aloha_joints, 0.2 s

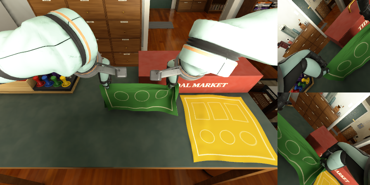R joints 141 64 -103 123 -126 81 -110, 532 -93 131, 0 0 -100, 100 -1 0, 0, tips 12 41 100, 15 51 105, 3 48 104. L joints 101 57 -53 122 109 -125 125, 533 95 136, -1 0 -100, -100 0 1, 0, tips 13 -36 103, 17 -46 104, 4 -46 104. Torso joints 94. Base. Head 0 28. Camera 266 0 402, 67 0 -75, 0 -100 0
[1.764, 1.000, -0.929, 2.129, 1.903, -2.186, 2.179, 0.00, 0.013, -0.036, 0.103, 0.017, -0.046, 0.104, 0.004, -0.046, 0.104, 2.454, 1.114, -1.796, 2.148, -2.202, 1.419, -1.924, 0.00, 0.012, 0.041, 0.100, 0.015, 0.051, 0.105, 0.003, 0.048, 0.104, 0.094, 0.000, 0.000, 0.000, 0.002, 0.488]

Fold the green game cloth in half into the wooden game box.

[1.761, 1.004, -0.929, 2.134, 1.903, -2.184, 2.179, 0.00, 0.017, -0.062, 0.088, 0.016, -0.028, 0.095, 0.004, -0.037, 0.099, 2.454, 1.110, -1.795, 2.150, -2.203, 1.421, -1.920, 0.00, 0.017, 0.061, 0.089, 0.017, 0.031, 0.096, 0.004, 0.040, 0.100, 0.094, 0.000, 0.000, 0.000, 0.002, 0.488]
